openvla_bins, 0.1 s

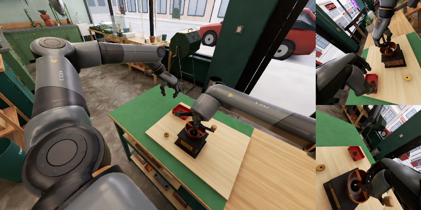R 195 96 586, 14 78 61, 29 -62 73, 17, tips 18 30 123, 25 65 123, 6 62 122, -14 43 57. L 65 -60 665, 1 75 66, -99 -10 13, 41, tips 17 -18 124, 26 -75 125, 6 -75 124, -13 -41 66. Camera 1470, 0 -75 -66

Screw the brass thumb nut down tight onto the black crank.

128 128 129 128 128 128 6 128 128 128 128 128 128 128 128 128 128 128 128 128 128 128 128 128 128 107 128 128 128 128 128 128 128 128 128 128 128 128
